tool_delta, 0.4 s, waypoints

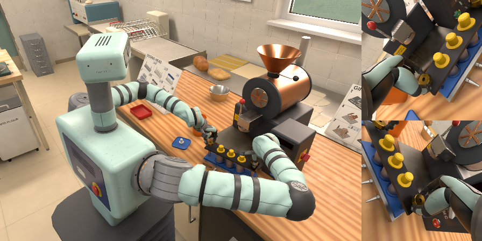R 304 744 752, 0 100 -2, 24 2 97, 13, tips 14 22 104, 13 58 105, 5 37 54. L 128 742 885, 0 100 -1, -80 -1 -60, 12, tips 12 -23 104, 14 -59 105, 5 -37 56. Base. Camera 870, -1 57 82, 100 1 0

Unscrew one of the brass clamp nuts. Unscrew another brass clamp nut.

R499501500498500407488t500511497i501487496m500500499 L500500500501499406488t502489496i500512496m500500499 B500500500
